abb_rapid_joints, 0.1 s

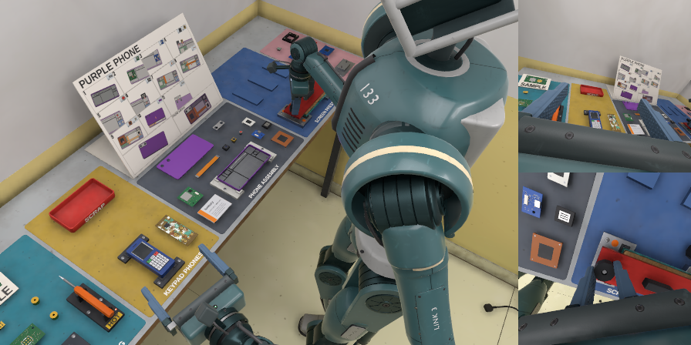R joints -4 4 40 111 7 -110 129, 271 -442 51, 0 0 -100, 24 -97 0, 29. L joints -30 23 32 123 -72 51 -62, 380 309 268, 80 -59 -7, -58 -80 12, 110. Torso joints 509. Base. Camera 197 677 993, 10 -65 -75, -97 -22 6
T_ROB_R: MoveAbsJ [-4.2,4.5,39.6,111.0,6.7,-110.4,129.1], vmax, fine, tool0;
T_ROB_R: g_MoveTo 28.7;
T_ROB_L: MoveAbsJ [-29.6,22.9,32.3,122.8,-72.2,51.1,-62.3], vmax, fine, tool0;
T_ROB_L: g_MoveTo 110.0;
Set_torso [508.6];
Set_base [0.0,0.0,0.0];

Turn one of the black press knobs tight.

T_ROB_R: MoveAbsJ [-2.5,2.6,41.3,111.2,4.0,-111.0,134.5], vmax, fine, tool0;
T_ROB_R: g_MoveTo 19.7;
T_ROB_L: MoveAbsJ [-29.6,22.8,32.3,122.7,-72.1,51.2,-62.4], vmax, fine, tool0;
Set_base [-0.1,0.0,0.0];
